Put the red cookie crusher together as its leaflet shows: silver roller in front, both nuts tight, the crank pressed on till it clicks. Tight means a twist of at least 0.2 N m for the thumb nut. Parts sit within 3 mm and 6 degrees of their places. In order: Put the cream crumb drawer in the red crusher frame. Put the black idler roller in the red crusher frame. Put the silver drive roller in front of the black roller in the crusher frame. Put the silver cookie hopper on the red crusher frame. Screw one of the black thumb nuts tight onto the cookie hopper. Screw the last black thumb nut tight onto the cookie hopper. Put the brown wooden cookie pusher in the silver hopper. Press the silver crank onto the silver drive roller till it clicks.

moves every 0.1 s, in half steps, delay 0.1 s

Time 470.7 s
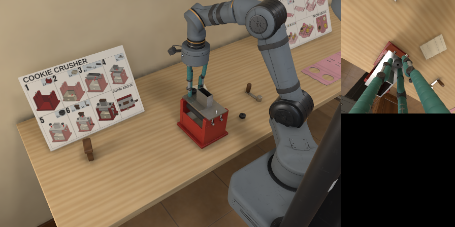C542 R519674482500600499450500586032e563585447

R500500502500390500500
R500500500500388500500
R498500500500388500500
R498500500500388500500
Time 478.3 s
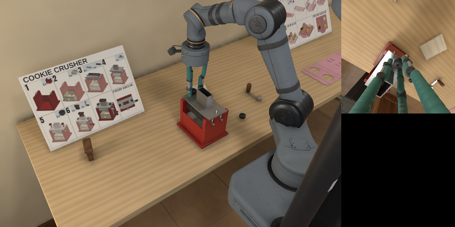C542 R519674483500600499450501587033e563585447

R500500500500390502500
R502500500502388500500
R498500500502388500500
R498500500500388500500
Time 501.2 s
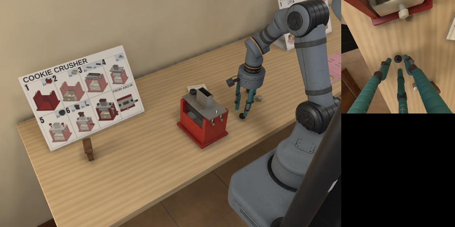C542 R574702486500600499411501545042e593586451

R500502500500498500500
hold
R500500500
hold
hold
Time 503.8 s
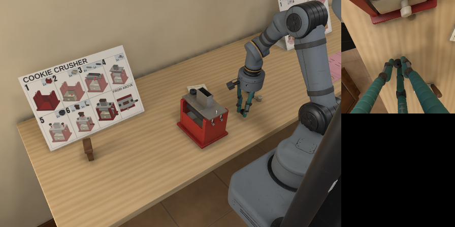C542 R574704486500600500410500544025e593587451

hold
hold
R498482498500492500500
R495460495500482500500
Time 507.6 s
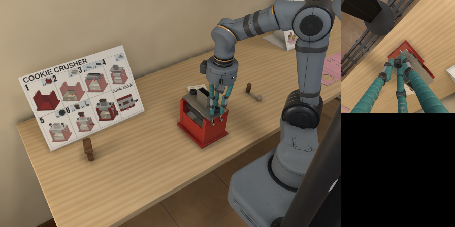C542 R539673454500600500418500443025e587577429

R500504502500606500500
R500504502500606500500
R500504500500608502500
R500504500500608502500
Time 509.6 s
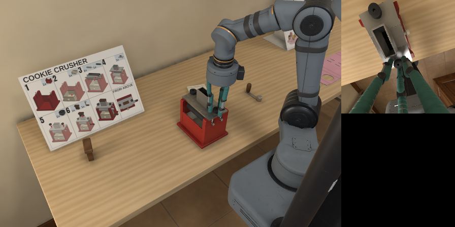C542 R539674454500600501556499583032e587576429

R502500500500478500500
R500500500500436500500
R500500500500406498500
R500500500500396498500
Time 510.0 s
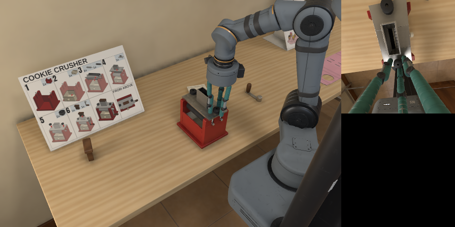C542 R539674454500600500529500596033e587576429

R500500500500394500500
R500500502500394500500
R500500502502394500500
R498500500502394500500
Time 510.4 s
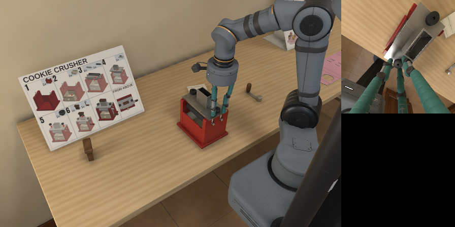C542 R539674454500600500453500588033e587576429

R500500500500394498500
R500500500500394498500
R500502500500396500500
R500500500500396500500
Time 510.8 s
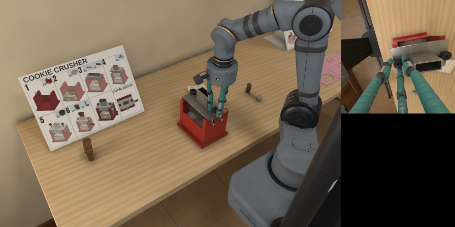C542 R539674454500600500404500529033e587576429

R500500500500394500500
R498500500502394498500
R500500500502396498500
R500500498500394498500
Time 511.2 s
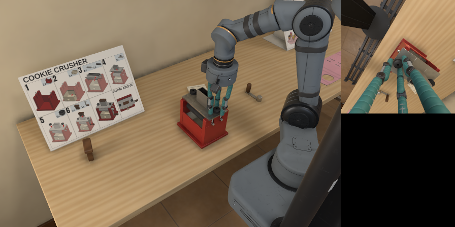C542 R539674454500600501412501453033e587576429

R500500500500394500500
R500500500500396500500
R500500500500396498500
R500500500500394498500
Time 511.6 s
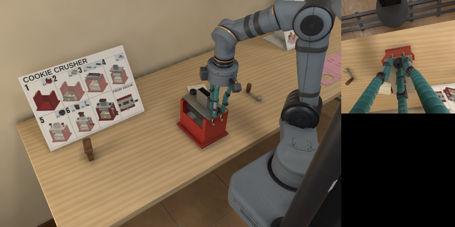C542 R539674454500600500470500405033e587576429

R498500500500394498500
R500500500502396500500
R500500500502396500500
R502500500500394498500
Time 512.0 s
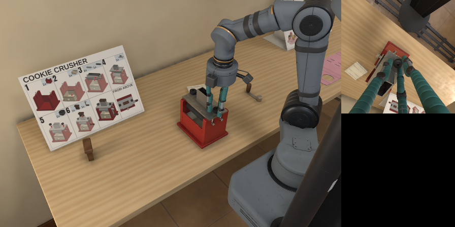C542 R539674454500600501546501411033e587576429

R500500500500394498500
R500500500500394500500
R500500500502394500500
R502500500502396498500
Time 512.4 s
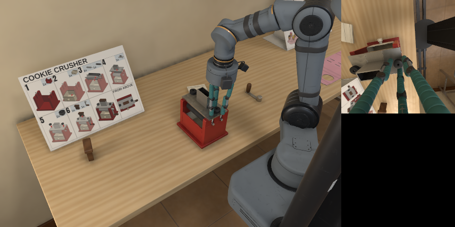C542 R539674454500600500596500471033e587577429

R500500500502396498500
R500500500500394498500
R500500500500418500500
R500500500500460500500
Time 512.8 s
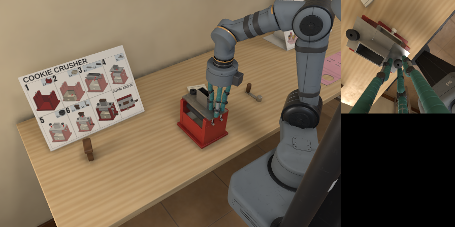C542 R539674454500600500589499545033e587577429

hold
hold
R500500500500502500491
hold
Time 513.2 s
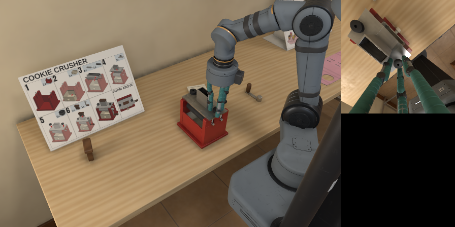C542 R539674454500600500585500553032e587577429

R500500500500500500500
hold
R500500500500524500500
R500500500500564500500
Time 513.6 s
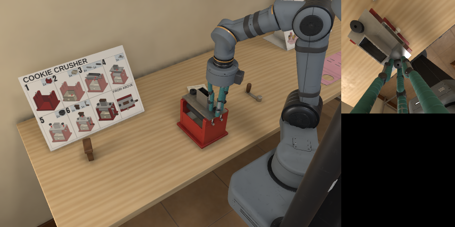C542 R539674454500600500586500551027e587577429

R500500500500594500500
R500500500500604502500
R500500500498604502500e505504503
R500500500498606502500
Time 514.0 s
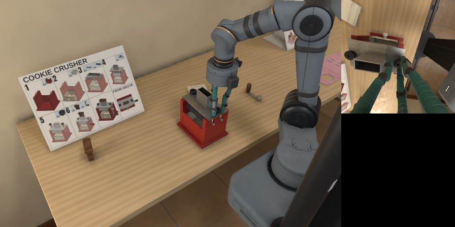C542 R539674454500600501599500486027e587576429

R500500500498606502500
R498500500498606502500
R498500500498606500500
R498500500500606500500
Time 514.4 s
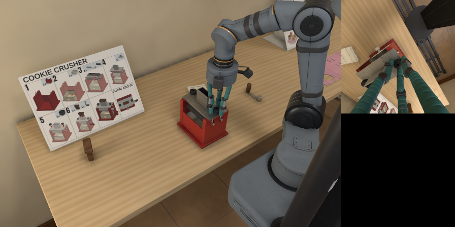C542 R539674454500600500560500420026e587577429

R498500500500604502500
R498500500500604502500
R498500500498606502500
R498500500498606502500
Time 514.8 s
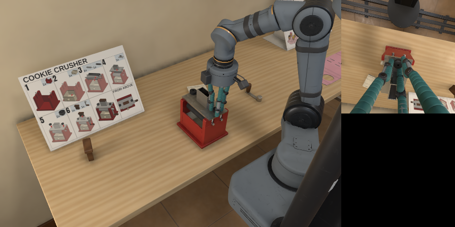C542 R539674454501600501486501401026e587577429

R498500500500606502500
R498500500500606502500
R500500502500604502500
R500500502498604502500
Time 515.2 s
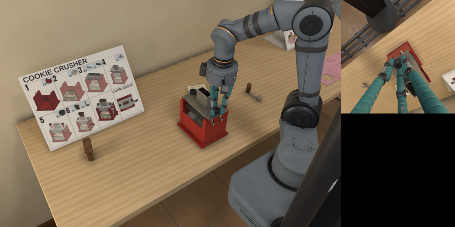C542 R539674454500600501420501440026e587576429

R500500500498606502500e504504501
R500500500500606502500
R500500500500604502500
R500500500500604500500
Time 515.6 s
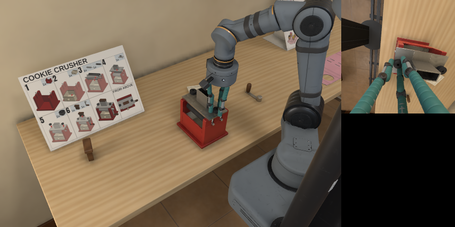C542 R539674454500600501401500514026e587577429

R500500500500604500500
R500500500500606502500
R500500500500606502500
R500500500498606502500
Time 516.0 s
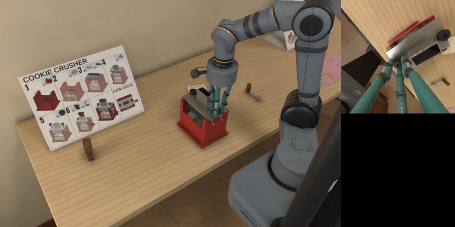C542 R539674454500600501439500580026e587576429

R500500500498604500500
R500500500500606500500
R500500500500604500500e504504501
R500500500500606502500
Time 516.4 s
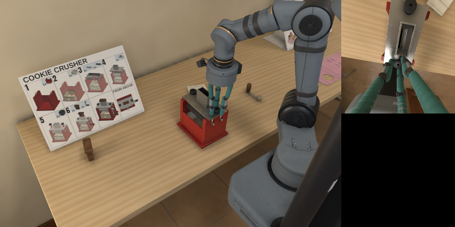C542 R539674454501600500513500599026e587576429

R500500500500582502500
R500500500500540500500
hold
hold
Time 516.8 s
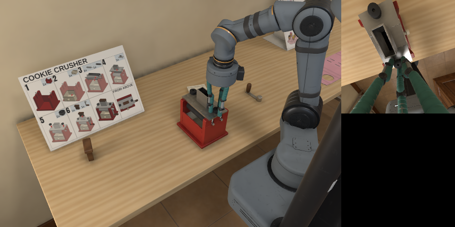C542 R539674454500600501557499582026e587577429

R500500500500500500506
hold
hold
hold
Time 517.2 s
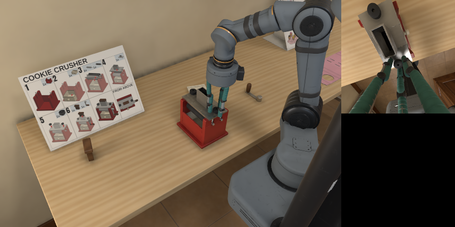C542 R539674454500600501557499582032e587577429

R500500500500492500500
R500500500500456500500
R500500500500416500500
R500500500500398498500
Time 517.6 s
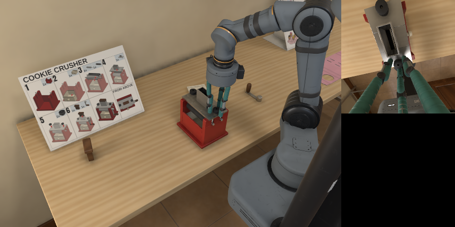C542 R539674454500600501538499593032e587577429

R500500500500394498500
R500500500500394500500
R500500502500396500500
R500500502502396500500
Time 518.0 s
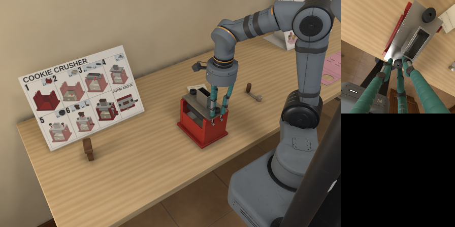C542 R539674454500600500461500592032e587577429

R500500500502396500500
R500500500500394498500
R500500500500394498500
R498500500500394498500
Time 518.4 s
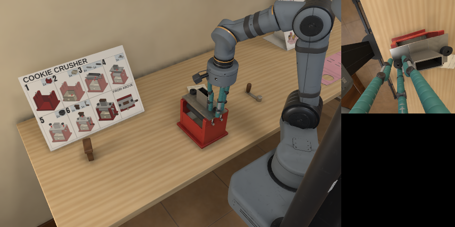C542 R539674454500600500408500539032e587577429

R500500500500394500500
R500500500500394500500
R500500500502396500500
R500500500502396498500
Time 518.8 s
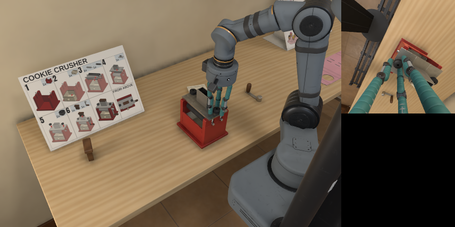C542 R539674454500600500408500462032e587577429

R500500500500394498500
R498500500500394498500
R500500500500394500500
R500500500500396500500
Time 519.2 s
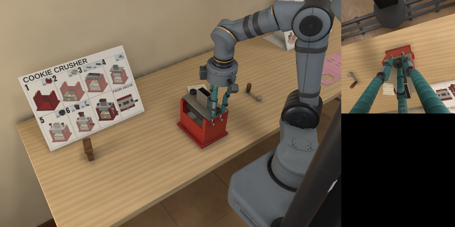C542 R538674454500600501462501408032e587577429

R500500500500396498500
R500500500502396498500
R500500500502396500500
R500500498500394500500
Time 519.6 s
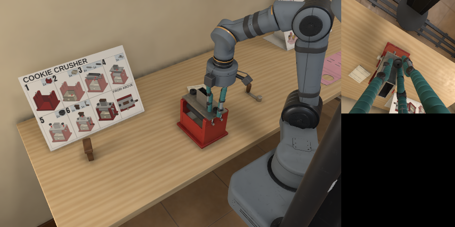C542 R538674454500600501537501407032e587577429

R502500498500394498500
R500500500502394498500
R500500500502394498500
R500500500500394498500
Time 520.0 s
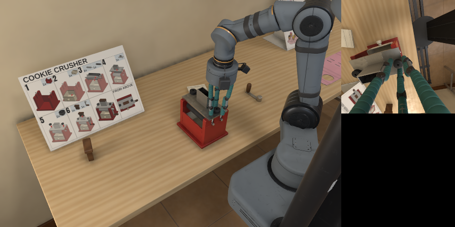C542 R539674454500600501592500461032e587577429

R500500500500396498500
R500500500500396500500
R500500500500402500500
R502500500500438500500
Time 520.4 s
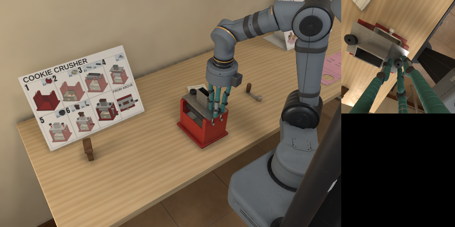C542 R539674453500600500593500537032e587577429

R500500502500478500500
hold
R500500500502500500491
hold
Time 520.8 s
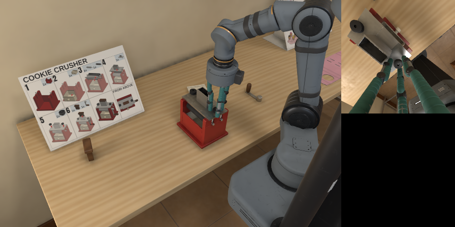C542 R539674454500600500585500553032e587577429

hold
hold
R500500500498508500500
R500500500498544500500
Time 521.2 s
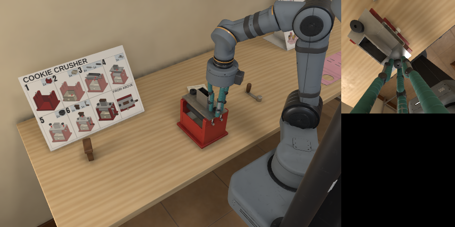C542 R539674454500600501585499553027e587577429

R500500500500584500500
R500500500500602500500
R500500500500604502500
R500500500500606502500
